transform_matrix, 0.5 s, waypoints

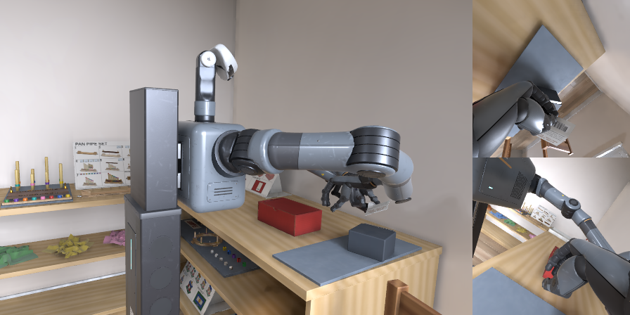R 430 -174 935, -21 32 -92, -8 93 35, 14, tips 17 31 124, 25 62 124, 6 62 125, -13 40 66. L 650 -188 919, -16 -99 -3, 5 -4 100, 0, tips 16 -44 121, 24 -53 124, 6 -54 125, -14 -43 56. Base. Camera -354 -895 1216, 50 86 -13, 87 -50 3
right matrix: -0.975 -0.081 -0.205 0.430 -0.146 0.935 0.324 -0.174 0.165 0.346 -0.923 0.935; gripper: 0.014; thumb: 0.017 0.031 0.124; index: 0.025 0.062 0.124; middle: 0.006 0.062 0.125; ring: -0.013 0.040 0.066
left matrix: 0.986 0.049 -0.162 0.650 -0.161 -0.036 -0.986 -0.188 -0.054 0.998 -0.027 0.919; gripper: 0.000; thumb: 0.016 -0.044 0.121; index: 0.024 -0.053 0.124; middle: 0.006 -0.054 0.125; ring: -0.014 -0.043 0.056
base: 0.000 0.000 0.000

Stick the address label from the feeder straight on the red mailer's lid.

right matrix: -0.975 -0.079 -0.206 0.430 -0.144 0.934 0.326 -0.173 0.166 0.347 -0.923 0.935; gripper: 0.015; ring: -0.013 0.040 0.067
left matrix: 0.919 0.395 0.000 0.629 0.101 -0.236 -0.967 -0.175 -0.382 0.888 -0.257 0.929; thumb: 0.023 -0.075 0.103; index: 0.022 -0.033 0.115; middle: 0.006 -0.036 0.113; ring: -0.013 -0.043 0.056
base: 0.000 0.000 0.001
